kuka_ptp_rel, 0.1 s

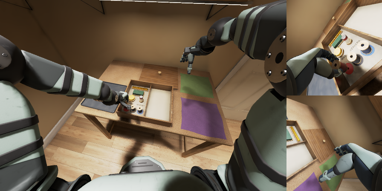R joints 164 -15 -28 102 -35 -26 10, 529 -238 299, 0 0 -100, 100 0 0, 81, tips 13 -10 103, 18 89 104, 3 90 105, -11 90 102. L joints 143 5 25 124 17 14 -6, 477 89 76, 0 1 -100, -96 27 1, 24, tips 12 -20 104, 20 -56 106, 5 -57 105, -9 -36 47. Torso joints 629. Base. Head -3 51. Camera 130 -5 577, 63 -4 -78, -6 -100 0

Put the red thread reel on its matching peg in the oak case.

R: PTP_REL {A1 0.00, A2 0.05, A3 -0.04, A4 0.02, A5 -0.01, A6 0.02, A7 -0.05}
L: PTP_REL {A1 -0.51, A2 0.32, A3 -0.21, A4 -0.35, A5 -0.50, A6 -0.06, A7 -0.35}
L: GRIP(9.2)
